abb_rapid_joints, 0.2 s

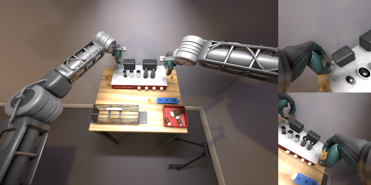R joints 119 34 -121 96 77 -56 69, 631 -141 217, 0 0 -100, 100 -1 0, 39, tips 16 20 124, 24 74 126, 6 74 125, -10 40 66. L joints 83 16 -83 46 61 -58 35, 784 145 140, 0 0 -100, -100 1 0, 40, tips 15 -20 124, 24 -75 126, 7 -74 125, -10 -40 66. Torso joints 401. Head 1 59. Camera 228 1 649, 51 1 -86, 2 -100 0
T_ROB_R: MoveAbsJ [118.7,34.3,-121.5,96.5,77.0,-55.7,68.9], vmax, fine, tool0;
T_ROB_R: g_MoveTo 39.4;
T_ROB_R: Set_thumb [15.6,19.7,124.1];
T_ROB_R: Set_index [24.0,74.0,125.7];
T_ROB_R: Set_middle [6.4,74.3,125.0];
T_ROB_R: Set_ring [-9.9,40.1,65.6];
T_ROB_L: MoveAbsJ [83.5,16.0,-82.6,46.0,61.3,-57.9,35.3], vmax, fine, tool0;
T_ROB_L: g_MoveTo 39.9;
T_ROB_L: Set_thumb [15.2,-19.6,124.2];
T_ROB_L: Set_index [23.9,-74.6,125.7];
T_ROB_L: Set_middle [6.8,-74.4,125.4];
T_ROB_L: Set_ring [-9.9,-40.3,65.9];
Set_torso [400.8];
Set_head [0.9,59.1];

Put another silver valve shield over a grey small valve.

T_ROB_R: MoveAbsJ [118.7,34.3,-121.5,96.4,77.1,-55.7,68.9], vmax, fine, tool0;
T_ROB_R: g_MoveTo 39.6;
T_ROB_R: Set_thumb [15.5,19.8,124.1];
T_ROB_R: Set_middle [6.7,74.8,125.4];
T_ROB_R: Set_ring [-9.9,40.1,65.7];
T_ROB_L: MoveAbsJ [82.7,15.6,-82.6,45.1,61.0,-56.9,35.0], vmax, fine, tool0;
T_ROB_L: g_MoveTo 39.8;
T_ROB_L: Set_thumb [15.3,-19.5,124.2];
T_ROB_L: Set_index [23.9,-75.1,125.7];
T_ROB_L: Set_ring [-9.9,-40.3,65.7];
Set_head [0.8,59.0];
